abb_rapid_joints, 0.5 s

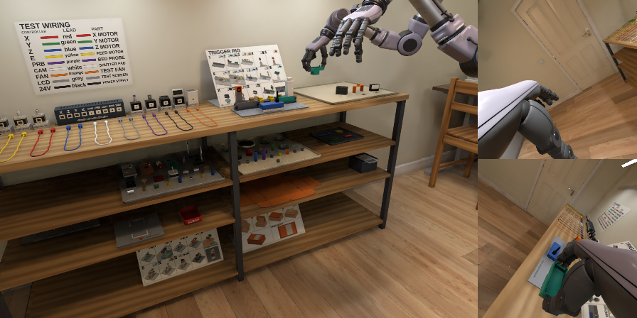R joints 15 9 103 27 -84 -25, 537 -262 1029, 0 0 -100, 86 51 0, 61, tips 15 10 124, 24 86 126, 5 86 125, -12 42 56, -28 40 51. L joints 10 16 130 155 106 -143, 472 334 1140, 12 23 -97, -62 -74 -25, 96, tips 15 12 123, 26 -105 124, 5 -106 125, -16 -106 122, -40 -102 103. Torso joints 701. Base. Camera 586 1286 1236, 19 -90 -39, -98 -19 -5
T_ROB_R: MoveAbsJ [15.1,8.9,102.8,26.7,-84.4,-25.0], vmax, fine, tool0;
T_ROB_R: g_MoveTo 60.7;
T_ROB_R: Set_thumb [14.6,10.2,124.2];
T_ROB_R: Set_index [24.0,85.8,125.5];
T_ROB_R: Set_middle [5.0,85.9,125.1];
T_ROB_R: Set_ring [-11.7,42.4,56.1];
T_ROB_R: Set_little [-27.6,39.7,51.4];
T_ROB_L: MoveAbsJ [10.2,16.5,130.2,155.0,106.1,-143.5], vmax, fine, tool0;
T_ROB_L: g_MoveTo 96.0;
T_ROB_L: Set_thumb [15.0,12.0,123.1];
T_ROB_L: Set_index [25.9,-105.4,124.4];
T_ROB_L: Set_middle [5.0,-106.2,125.3];
T_ROB_L: Set_ring [-16.1,-106.3,121.7];
T_ROB_L: Set_little [-39.7,-102.0,103.2];
Set_torso [700.9];
Set_base [0.0,0.0,0.0];

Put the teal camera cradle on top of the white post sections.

T_ROB_R: MoveAbsJ [30.6,9.0,79.3,27.6,-78.2,-30.9], vmax, fine, tool0;
T_ROB_R: g_MoveTo 45.8;
T_ROB_R: Set_thumb [17.8,42.8,117.4];
T_ROB_R: Set_index [23.0,69.4,124.4];
T_ROB_R: Set_middle [5.0,69.7,122.1];
T_ROB_R: Set_ring [-11.6,42.4,56.1];
T_ROB_R: Set_little [-27.4,39.7,51.3];
Set_base [0.0,0.1,0.0];
